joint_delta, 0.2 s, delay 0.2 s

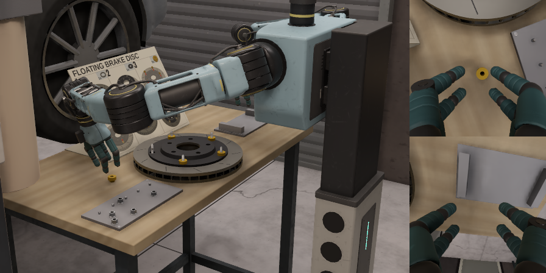R joints 93 78 -99 119 -90 89 -58, 382 -324 968, -10 -2 -99, 17 -99 0, 59, tips 19 -37 131, 19 38 131, -19 37 131, -19 -37 131. L joints 68 53 -76 83 95 -81 6, 502 249 908, -10 -28 -95, -93 36 -1, 35, tips 19 25 131, 19 -26 131, -19 -26 131, -19 25 131. Torso joints 734. Base. Camera -565 1375 1546, 52 -78 -35, -84 -55 0

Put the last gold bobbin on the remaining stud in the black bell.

R500500500500500500500499t500500500i500500500m500500500r500500500 L541491431617302480489500t500500500i500500500m500500500r500500500 B500500500
